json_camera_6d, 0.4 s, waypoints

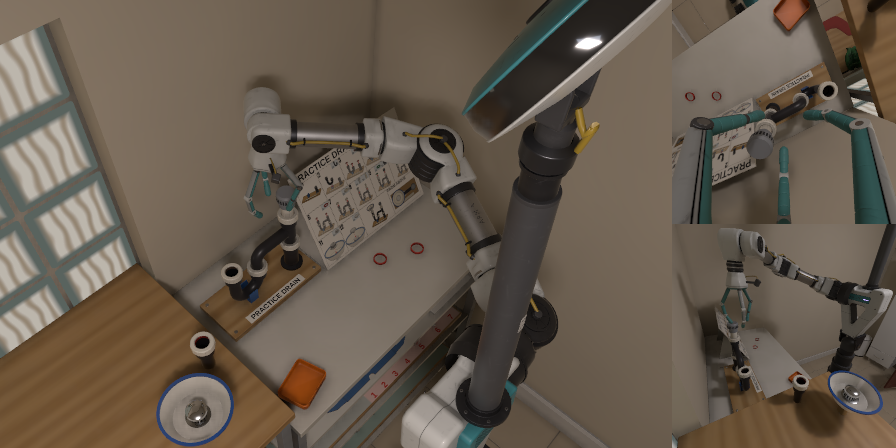R -153 -47 1569, 0 64 77, -98 -16 13, 67, tips 0 -40 199, 35 20 200, -35 20 199. Base. Camera 1522, 0 -64 -77
{"arm": {"position": [-0.153, -0.047, 1.569], "rotation": [-0.209, 0.749, -0.628, -0.978, -0.163, 0.131], "gripper": 0.067, "thumb": [0.000, -0.040, 0.199], "index": [0.035, 0.020, 0.200], "middle": [-0.035, 0.020, 0.199]}, "base": [0.000, 0.000, 0.000]}

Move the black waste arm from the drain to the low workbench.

{"arm": {"position": [-0.124, -0.098, 1.610], "rotation": [-0.240, 0.748, -0.619, -0.971, -0.188, 0.149], "gripper": 0.068, "thumb": [0.000, -0.040, 0.199], "index": [0.035, 0.020, 0.200], "middle": [-0.035, 0.020, 0.199]}, "base": [0.000, 0.000, 0.000]}
